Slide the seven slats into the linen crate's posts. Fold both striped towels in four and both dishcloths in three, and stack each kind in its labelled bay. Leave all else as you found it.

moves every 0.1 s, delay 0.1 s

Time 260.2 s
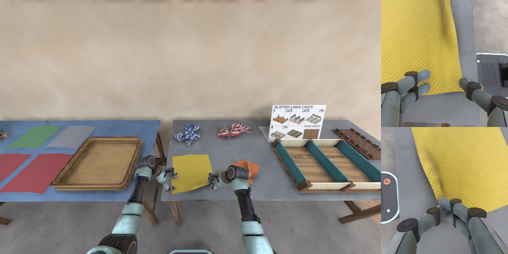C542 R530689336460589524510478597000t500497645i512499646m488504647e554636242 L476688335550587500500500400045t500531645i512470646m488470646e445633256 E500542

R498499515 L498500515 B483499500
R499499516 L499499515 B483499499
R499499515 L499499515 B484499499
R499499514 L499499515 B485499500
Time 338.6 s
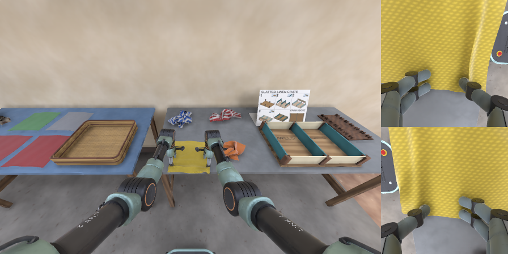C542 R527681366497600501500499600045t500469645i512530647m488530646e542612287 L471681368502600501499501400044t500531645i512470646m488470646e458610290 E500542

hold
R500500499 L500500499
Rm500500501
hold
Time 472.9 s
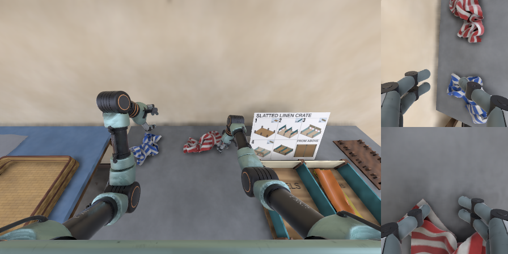C548 R554679363491599494418489443045t500469645i512530646m488530647e560614287 L456610359524582551500553415045t500531646i512470647m488470647e442621277 E500548

R498500496500507501500
R498500496499508501500
R498500496499508501500
R498500496499507501500
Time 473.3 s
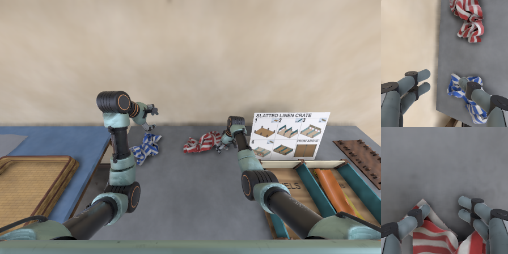C548 R553679361489599494413488453045t500469645i512530646m488530647e560616285 L456610359524582551500553415045t500531646i512470647m488470647e442621277 E500548

R498500496500507501500
R499500497500507501500
R499500497500508501500
R499500497499508501500
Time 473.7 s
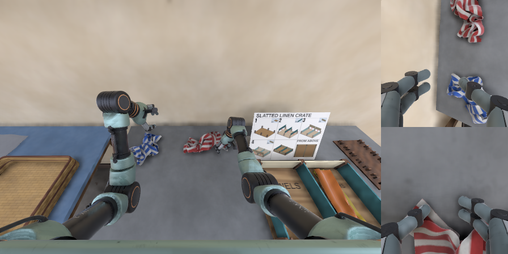C548 R552679360488599495409487462045t500469645i512530646m488530647e560617283 L456610359524582551500553415045t500531646i512470647m488470647e442621277 E500548

R498500497499507501500t500500501
R498500498500507502500
R499500497500507502500
R499501497500508501500
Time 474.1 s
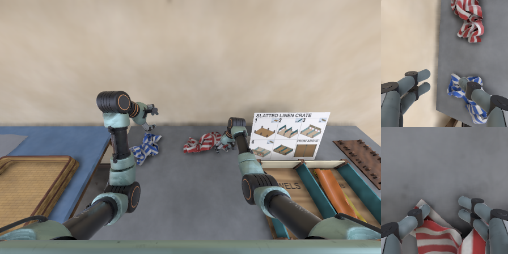C548 R551678360486599496405485472045t500468646i512530646m488530647e560618282 L456610359524582551500553415045t500531646i512470647m488470647e442621277 E500548

R499501497500508501500
R498501497499507501500
R499501497499507501500t500500499
R498501497500508501500
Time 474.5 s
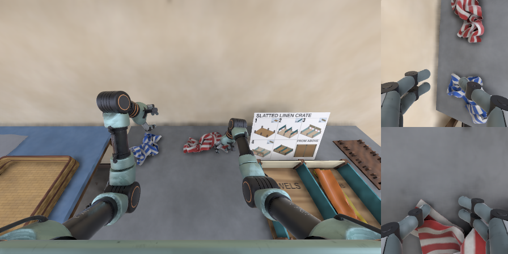C548 R551678359484599498403484482044t500469646i512530646m488530647e560619281 L456610359524582551500553415045t500531646i512470647m488470647e442621277 E500548

R499501497500508502500
R499500497500507502500
R499500497500507501500
R499500497500507501500
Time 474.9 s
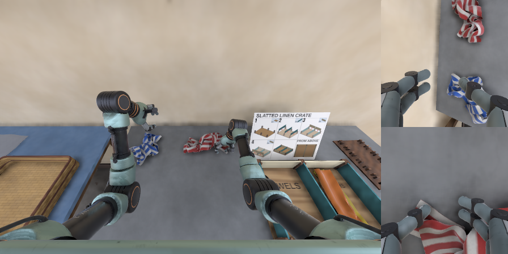C548 R551679358483598499402483493044t500469645i512530646m488530647e561620279 L456610359524582551500553415045t500531646i512470647m488470647e442621277 E500548

R499500498500508501500t500499501
R499500498500508500500
R499500497500507500500
R499501497500507501500
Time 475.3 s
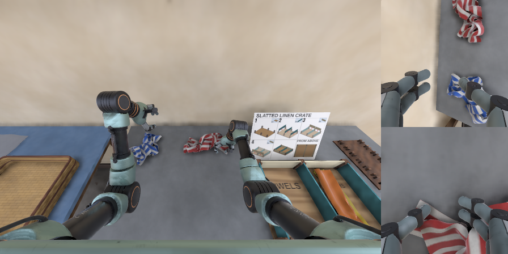C548 R550678358482598501402482504044t500469645i512530646m488530647e560622277 L456610359524582551500553415045t500531646i512470647m488470647e442621277 E500548

R499501497500507501500
R499501497500508501500
R499501497500508501500
R499501497500507501500
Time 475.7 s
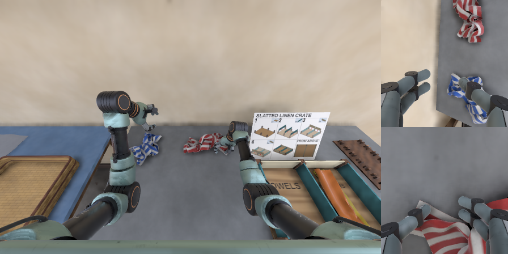C548 R550678357482598503403481515044t500469646i512530646m488530647e560623276 L456610359524582551500553415045t500531646i512470647m488470647e442621277 E500548

R499501496499507501500
R499501497499507501500
R499501497500507500500t500498500
R499501497500507500500
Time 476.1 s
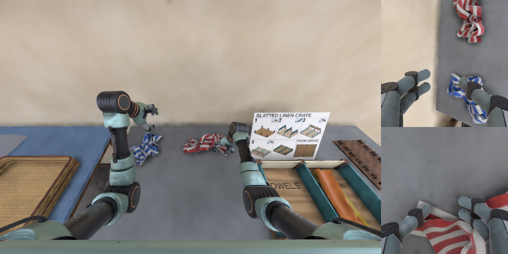C548 R549678356481598505405481525044t500469646i512530646m488530647e560624274 L456610359524582551500553415045t500531646i512470647m488470647e442621277 E500548

R499501497500506501500
R499500498500504501500
hold
R500501499500501500500
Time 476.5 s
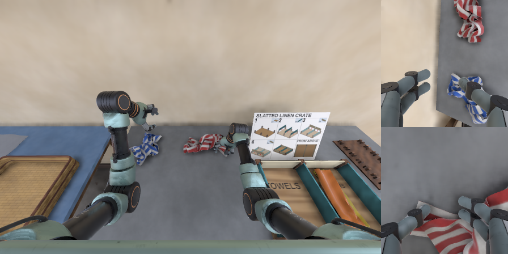C548 R549678356482598506407481533044t500469645i512530646m488530647e560624273 L456610359524582551500553415045t500531646i512470647m488470647e442621277 E500548

hold
hold
R501501498500498500500t500504500i500495500m500494499
R502501498499496498500
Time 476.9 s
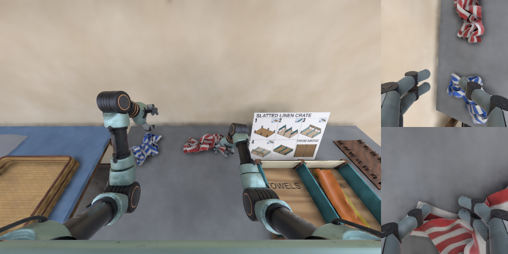C548 R549678356482598507408481533044t500469645i512530646m488530647e560624273 L456610359524582551500553415045t500531646i512470647m488470647e442621277 E500548

R502502497499496497500t500504500i500495500m500495500
R501502498499496496500t500504500i500495500m500496500
R501502498499496496500t500501500i500500501m500501500
R502501498499497496500t500506499i500495499m500495499
